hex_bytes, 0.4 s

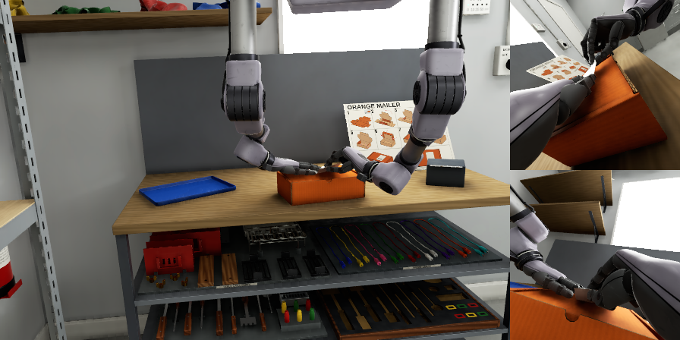R 226 310 1291, -67 45 59, -8 -84 54, 0, tips 15 42 123, 21 51 125, 5 55 125, -12 43 56, -28 40 51. L 121 389 1318, 30 94 14, -86 33 -39, 33, tips 56 -104 74, 31 -146 93, 5 -157 97, -20 -147 95, -44 -122 85. Base. Camera 1214, -1 23 97, 100 4 0

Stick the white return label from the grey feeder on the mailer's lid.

800800800800800800FFF7F87D880D80081C80F8008008008008008008008008007FB807805800800800CF88008008007FB80380B80080680E800800800800800800800800800
